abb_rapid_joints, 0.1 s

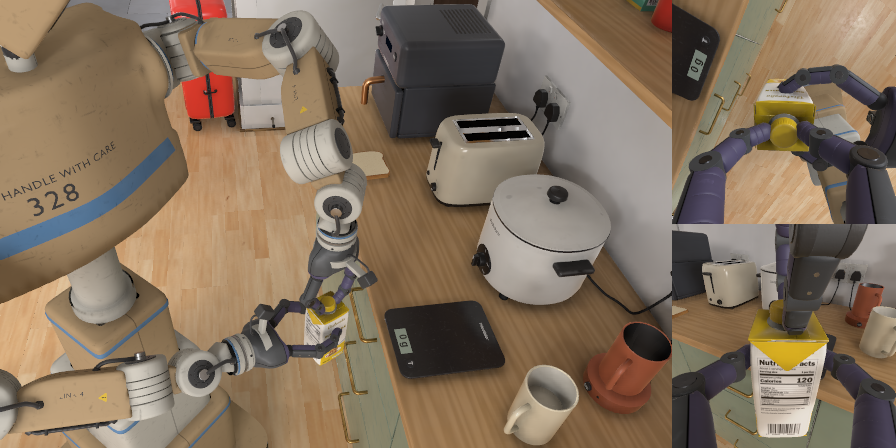R joints 46 10 -72 74 -11 5 134, 465 133 194, 33 93 -17, 94 -34 0, 47, tips 0 -31 145, 0 33 146. L joints 111 3 -121 67 -69 32 -129, 471 139 240, -1 -3 -100, -22 -97 3, 19, tips 0 18 145, 0 -18 146. Torso joints 675. Camera 786 -351 971, -39 61 -69, 81 58 5
T_ROB_R: MoveAbsJ [45.9,10.0,-72.4,73.6,-11.0,4.9,134.1], vmax, fine, tool0;
T_ROB_R: g_MoveTo 47.1;
T_ROB_R: Set_thumb [0.0,-30.9,145.2];
T_ROB_R: Set_index [0.0,32.7,146.5];
T_ROB_L: MoveAbsJ [111.1,3.3,-120.9,66.8,-69.0,31.9,-128.9], vmax, fine, tool0;
T_ROB_L: g_MoveTo 19.2;
T_ROB_L: Set_thumb [0.0,18.1,144.8];
T_ROB_L: Set_index [0.0,-17.8,145.5];
Set_torso [675.1];

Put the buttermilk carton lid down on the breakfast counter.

T_ROB_R: MoveAbsJ [45.8,10.0,-72.4,73.6,-10.9,4.7,134.1], vmax, fine, tool0;
T_ROB_R: g_MoveTo 32.2;
T_ROB_R: Set_thumb [0.0,-0.5,135.0];
T_ROB_R: Set_index [0.0,-15.9,121.6];
T_ROB_L: MoveAbsJ [110.3,3.4,-118.5,65.8,-71.8,30.5,-118.9], vmax, fine, tool0;
T_ROB_L: g_MoveTo 4.8;
T_ROB_L: Set_thumb [0.0,-12.3,127.6];
T_ROB_L: Set_index [0.0,25.5,117.1];
